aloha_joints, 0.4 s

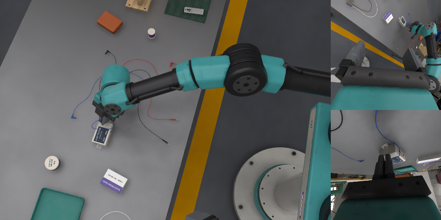R joints -14 73 46 2 49 -52, 857 1 49, 22 41 -89, -89 46 -1, 3. L joints -4 -4 136 -50 11 -107, 494 299 336, 65 -16 -74, 33 -82 47, 94. Camera 561 290 1210, 8 -30 -95, -97 -24 -1
[-0.068, -0.065, 2.371, -0.867, 0.192, -1.868, 1.00, -0.247, 1.266, 0.795, 0.031, 0.850, -0.904, 0.03]

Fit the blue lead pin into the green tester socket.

[-0.069, -0.065, 2.371, -0.867, 0.192, -1.868, 1.00, -0.246, 1.267, 0.808, 0.031, 0.830, -0.911, 0.00]
